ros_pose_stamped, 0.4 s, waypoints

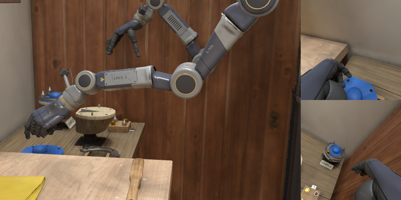R 563 -216 296, 4 4 -100, 100 -2 4, 96, tips 15 -12 123, 21 106 124, 4 106 125, -13 107 122, -28 104 102. L 729 196 81, 38 -33 -86, -65 -76 0, 40, tips 15 -9 125, 15 -85 126, 6 -44 74, -10 -40 66, -21 -39 59. Base. Camera 142 1397 501, 18 -96 -23, -98 -19 2
right_pose: {position: {x: 0.5632, y: -0.2161, z: 0.2964}, orientation: {x: -0.715, y: -0.699, z: -0.026, w: 0.001}}
right_gripper: {position: 0.0960}
right_thumb: {thumb_x: 0.0149, thumb_y: -0.0120, thumb_z: 0.1231}
right_index: {index_x: 0.0211, index_y: 0.1056, index_z: 0.1242}
right_middle: {middle_x: 0.0039, middle_y: 0.1063, middle_z: 0.1253}
right_ring: {ring_x: -0.0126, ring_y: 0.1067, ring_z: 0.1216}
right_little: {little_x: -0.0282, little_y: 0.1043, little_z: 0.1022}
left_pose: {position: {x: 0.7291, y: 0.1958, z: 0.0812}, orientation: {x: 0.906, y: -0.332, z: 0.245, w: 0.090}}
left_gripper: {position: 0.0405}
left_thumb: {thumb_x: 0.0152, thumb_y: -0.0086, thumb_z: 0.1249}
left_index: {index_x: 0.0155, index_y: -0.0846, index_z: 0.1257}
left_middle: {middle_x: 0.0061, middle_y: -0.0435, middle_z: 0.0740}
left_ring: {ring_x: -0.0097, ring_y: -0.0399, ring_z: 0.0660}
left_little: {little_x: -0.0214, little_y: -0.0392, little_z: 0.0594}
base: {forward: 0.0000, left: 0.0000, turn_left: 0.000}

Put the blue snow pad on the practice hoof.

right_pose: {position: {x: 0.5630, y: -0.2161, z: 0.2965}, orientation: {x: -0.715, y: -0.699, z: -0.027, w: 0.000}}
left_pose: {position: {x: 0.7297, y: 0.1965, z: 0.0680}, orientation: {x: 0.904, y: -0.324, z: 0.261, w: 0.094}}
left_gripper: {position: 0.0413}
left_thumb: {thumb_x: 0.0152, thumb_y: -0.0079, thumb_z: 0.1249}
left_index: {index_x: 0.0155, index_y: -0.0851, index_z: 0.1257}
left_middle: {middle_x: 0.0062, middle_y: -0.0436, middle_z: 0.0742}
left_ring: {ring_x: -0.0097, ring_y: -0.0398, ring_z: 0.0662}
left_little: {little_x: -0.0212, little_y: -0.0392, little_z: 0.0594}
